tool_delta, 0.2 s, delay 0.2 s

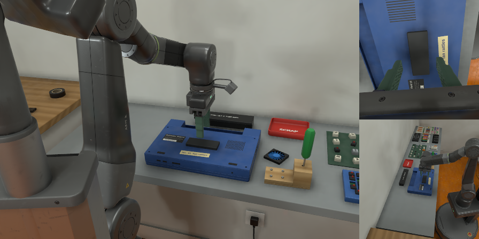R 44 514 896, 0 100 0, -34 0 -94, 57. Base. Camera 1438, -3 47 88, 100 5 0

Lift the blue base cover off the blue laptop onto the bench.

R497500530500500500502 B500500500
